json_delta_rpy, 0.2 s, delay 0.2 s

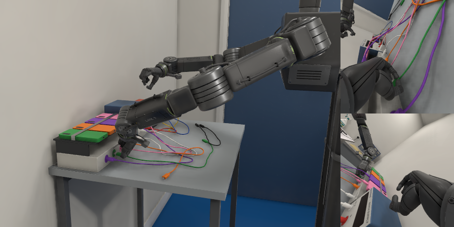R 665 -122 1029, 33 54 -77, 17 77 61, 7, tips 15 26 90, 15 53 92, 6 36 62, -9 34 55, -18 33 50. L 622 200 837, 41 -3 -91, -1 100 -4, 0, tips 14 -31 91, 16 -46 92, 6 -37 56, -8 -35 50, -18 -34 46. Base. Camera 178 1184 1255, 27 -93 -24, -96 -28 1

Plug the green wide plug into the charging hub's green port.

{"left": {"position": {"x": 0.9, "y": -0.5, "z": -0.1}}}
